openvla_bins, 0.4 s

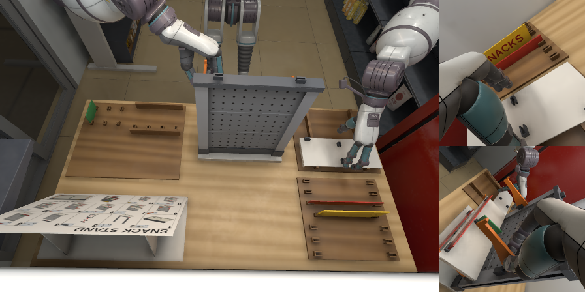R -45 -158 624, 2 74 67, 100 -1 -1, 1, tips 22 48 153, 29 69 154, 6 68 155. L 436 4 817, -4 47 88, 2 -88 47, 118, tips 21 13 152, 30 -123 156, 6 -129 154. Base. Camera 1639, 4 -46 -89

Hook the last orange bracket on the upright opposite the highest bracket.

129 132 130 124 119 121 0 128 128 128 128 128 128 128 128 128 128 130 131 128 128 128 254 128 128 128 128 128 128 128 128 128 128 128 128
